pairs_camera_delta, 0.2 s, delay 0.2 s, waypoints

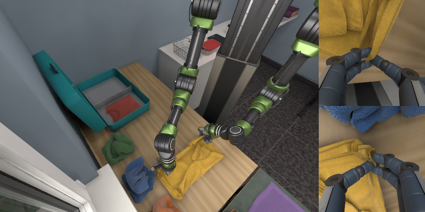R 19 325 888, -17 48 86, -47 -81 35, 0, tips 0 -4 140, 12 9 144, -12 6 144. L 260 178 998, -26 37 89, -74 -67 6, 0, tips 0 6 140, 12 -6 144, -12 -6 144. Base. Camera 942, 3 -64 -77

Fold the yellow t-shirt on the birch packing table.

R: position x=+11 y=+19 z=-1 rotation rx=+5.8 ry=-3.2 rz=+4.0 thumb thumb_x=+0 thumb_y=+21 thumb_z=-12 index index_x=+0 index_y=-20 index_z=-10 middle middle_x=+0 middle_y=-19 middle_z=-10 | L: position x=+18 y=+32 z=+1 rotation rx=+9.2 ry=-5.1 rz=+4.6 thumb thumb_x=+0 thumb_y=-21 thumb_z=-12 index index_x=+0 index_y=+19 index_z=-9 middle middle_x=+0 middle_y=+18 middle_z=-10 | base forward=+0 left=+0 turn_left=+0.0
